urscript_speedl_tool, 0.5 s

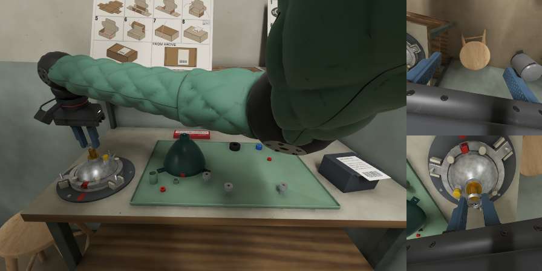R -327 278 486, 0 99 14, -100 0 0, 26. L -658 105 322, 0 100 0, -100 0 1, 110. Base. Camera 401, 1 44 90, 100 -3 0

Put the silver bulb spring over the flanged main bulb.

speedl(in_tool([0.008, 0.000, 0.044, 0.00, 0.00, 0.00]), a=5) # right
rq_move(254) # right
speedl(in_tool([0.000, 0.001, 0.000, 0.00, 0.00, 0.00]), a=5) # left
rq_move(0) # left
set_base([0.000, 0.000, 0.000])
